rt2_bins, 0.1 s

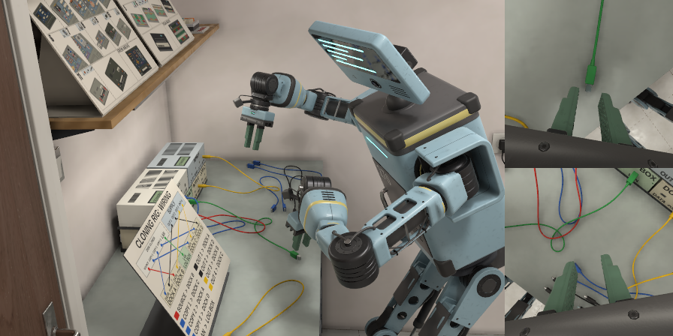R 452 -369 234, 27 18 -94, 56 -83 0, 31. L 376 14 59, 14 -31 -94, -91 -41 0, 26. Base. Camera 698 1478 900, -12 -92 -37, -99 15 -5

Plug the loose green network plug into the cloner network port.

0 128 128 128 128 128 128 183 128 126 118 128 128 128 195 128 128 128
